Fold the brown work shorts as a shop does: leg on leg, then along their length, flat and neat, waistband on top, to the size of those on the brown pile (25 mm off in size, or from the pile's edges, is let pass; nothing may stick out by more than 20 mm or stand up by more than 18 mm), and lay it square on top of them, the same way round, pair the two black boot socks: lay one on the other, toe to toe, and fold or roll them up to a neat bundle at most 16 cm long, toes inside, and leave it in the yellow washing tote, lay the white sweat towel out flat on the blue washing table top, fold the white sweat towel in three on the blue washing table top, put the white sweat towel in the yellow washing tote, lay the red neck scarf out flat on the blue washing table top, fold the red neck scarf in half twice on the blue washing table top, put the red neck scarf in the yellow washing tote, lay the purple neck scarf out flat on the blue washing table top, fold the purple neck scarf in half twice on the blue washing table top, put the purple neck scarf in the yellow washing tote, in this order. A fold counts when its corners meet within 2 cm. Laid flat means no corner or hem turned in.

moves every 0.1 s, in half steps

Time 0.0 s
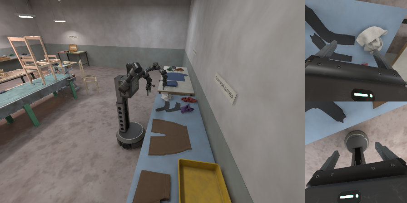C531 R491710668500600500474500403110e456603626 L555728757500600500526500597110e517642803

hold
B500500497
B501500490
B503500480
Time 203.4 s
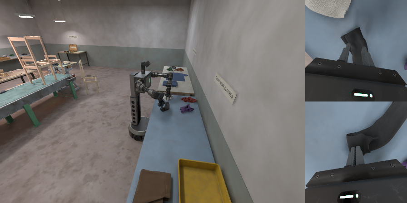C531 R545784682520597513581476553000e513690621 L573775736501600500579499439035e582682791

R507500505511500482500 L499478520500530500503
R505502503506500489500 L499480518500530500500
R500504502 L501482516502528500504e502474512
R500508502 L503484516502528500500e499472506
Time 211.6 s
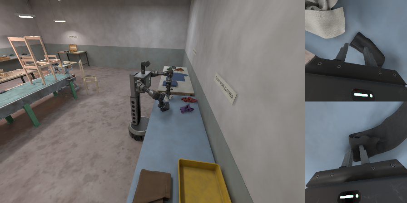C531 R544791681512599507583486555021e516694625 L573768744500600500543500409046e583673798

R505506503503500493494
R505504503505500493500
R503504504503500495494
R505504503
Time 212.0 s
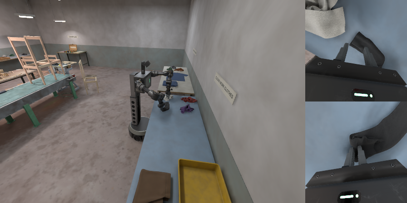C531 R545791681516598510582481554012e514696623 L573768743500600500543500409046e583673798

R505502505502500500496
hold
R503504504500500500500
R502504502
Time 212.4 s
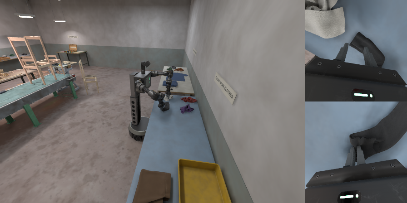C531 R546791682516598510582481554007e515696623 L573768743500600500543500409046e583673798

hold
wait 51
R502502502 L500500500500502500500
R502498502 L500502502
R503492504500498502500 L501502504498506500500
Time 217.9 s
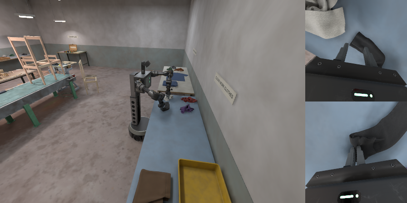C531 R546790682516598510582481554006e515695623 L573768744500600500541500409046e583673798

R503486506498496502500 L499504504498508500500
R505478507498496500495 L499504506496512499500
R506470511498494502500 L499504508494516499503
R509468517497488505500 L500504510494518501500
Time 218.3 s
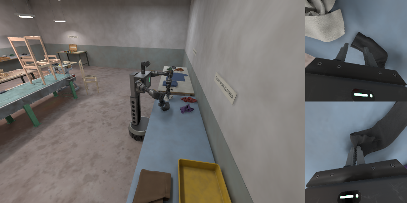C531 R547785684514599510580483557004e517692625 L573769745500600496532496405046e584673801

R514470522495482507500 L498504511494518501500
R516474524495478507500 L500504510494518499500
R519476527495476507500 L499504508494518499500
R519478529493476507500 L497504509496518499500
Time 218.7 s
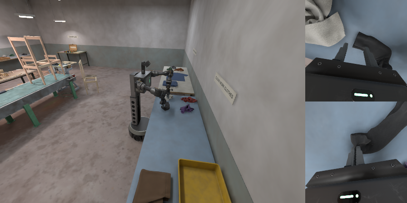C531 R550780689508599508571489570003e523687631 L573770747500600492520492402049e584674805

R521482531491474509500 L497504509496518499500
R521488533489472510500 L500504510494518499503
R522490535489472508500 L500504510494518499500
R519494533489472506500 L500504510494516499500
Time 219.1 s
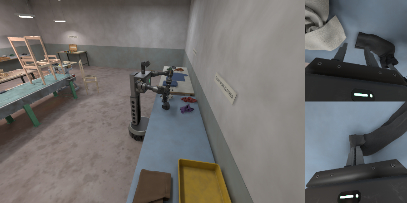C531 R555777696501600501556499583003e532683643 L572770749499599488507488401052e585675810

R521498533489470506500 L497502507496514499500
R521502533489470506500 L499502506496514499500
R521504533488470504500e530488572 L499502506496514499500e501496516
R521508531486470504500e529482578 L499504508496512499500
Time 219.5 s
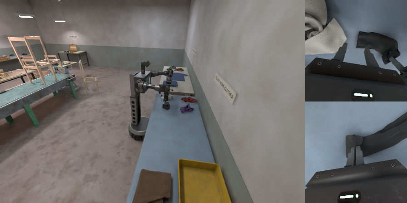C531 R559778702497600493537508593003e538681657 L572771750499599485497485401052e585675814

R519510531486472504500e527476581 L499502508496512499500
R517512528488476502500e520488576 L499502506496510501500
R516514524490478500500e515496558 L500500502498508500503
R511518518492484501500 L498504502500506500500
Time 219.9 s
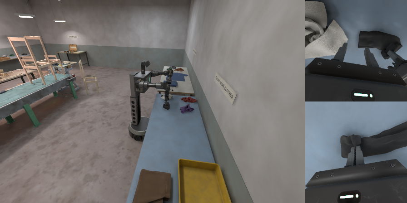C531 R563781708497599484520516597003e543679672 L572771751498599483490483402052e585676816

R510512513494488501500 L500498500498504498500
R503512508496492501500
R503506506
R500502502498498500500
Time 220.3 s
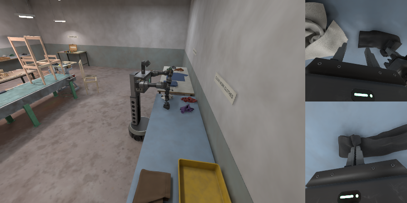C531 R564783710498598482516519597003e544680677 L572772752498598482489482402055e585676817

hold
hold
hold
hold
R502502502
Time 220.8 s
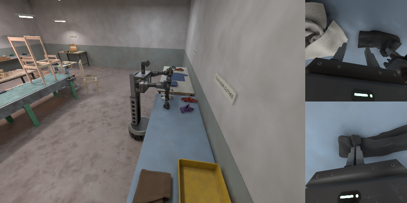C531 R564783710498598481515519597003e544680678 L572771752498598483489482402055e585676817

R506506501
R512512502502502500500
R515516504
R515522504504502499500
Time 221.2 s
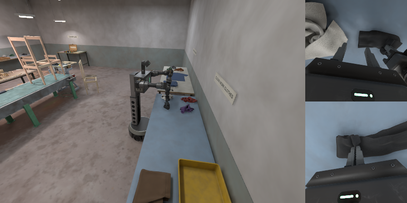C531 R566785710497598482516518597003e544682679 L572771752498598483489482402055e585676817

R513522504504504497500
R511518502504504497500
R504512501
R502506500502500500500
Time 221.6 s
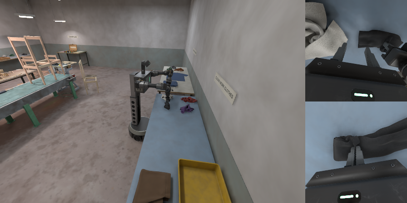C531 R568789711498599484518516597003e544685679 L572771752498598483489482402055e585676817

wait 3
R500502500
R500504500
hold
hold
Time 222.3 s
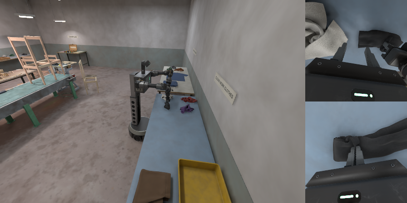C531 R568789711498599485518516597003e544686678 L572771752498598483489482402055e585676817

hold
R500504500
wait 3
R502504502500500500510
R503504504500500500514
R501502504
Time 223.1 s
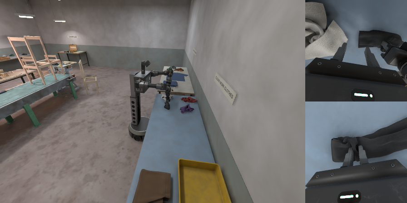C531 R568789711498599484518516597017e544686679 L572771752498598483489482402055e585676817

R499502504500500500507
R499502504
R501502504
hold
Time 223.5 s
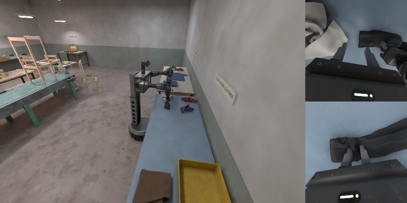C531 R568789712498599484519516597024e545686680 L572771752498598483489482402055e585676817

hold
hold
R500498500 L501498504
R500492500502500500500 L501498508502498500497
R500486502 L503494516502496500500
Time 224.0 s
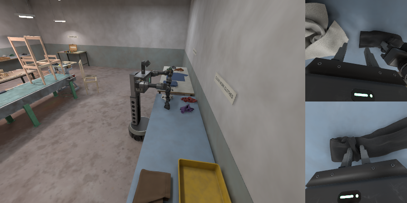C531 R568788712498599485519515597024e544686680 L572771753499599483490483402052e585675818

R500480502502498500503 L504490524504492501500
R503472504504496499500 L507486533504488501500
R503470506504496499505 L509484541506486501497
R501478518506492499500 L512482549508482501500
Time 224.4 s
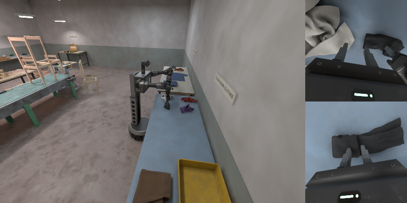C531 R569783713499599487516513598029e544682678 L574768760499599486498486401049e585673822

R503488534506490499500 L517480554509478503500
R504498552504488499500 L516480550509480503500
R504500566504488501503 L517482544506482501500
R506500574504490501500 L516486536506482501500
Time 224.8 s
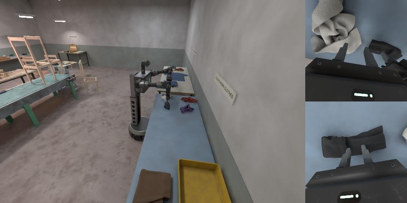C531 R570782724499600491508509599032e545682684 L578764770500600491513491401049e583669830

R506500574504492499500 L515488532506482501497
R503500570504490499500 L515486530506482501500e494480513
R502502564504488499500 L515486530506482501500
R500514549504490499500 L514488526508484499500
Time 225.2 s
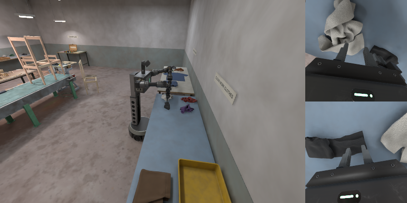C531 R571783738500600493500507600032e545683695 L581762776500600496526496403046e582666833

R499528533502492500503 L511490520508486499500
R499532516 L508494513506490499500
R499528508500496500500 L503496508504494501500
R499520504 L501498506502496500500
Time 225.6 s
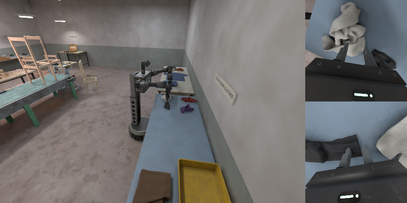C531 R570789742500600494497506600032e545688700 L582760779500600499532499405046e582665834

R500512502500498500503 L501498504
R500506502500500500503
R500502500500500500503
hold
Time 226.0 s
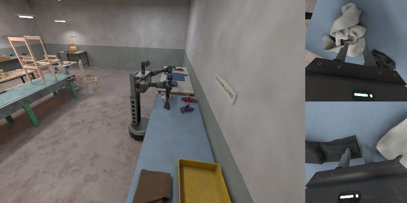C531 R571790742500600493496507600035e545689701 L582760779501600499532499405046e582664834

hold
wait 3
R500502500
R500504500
R498506500
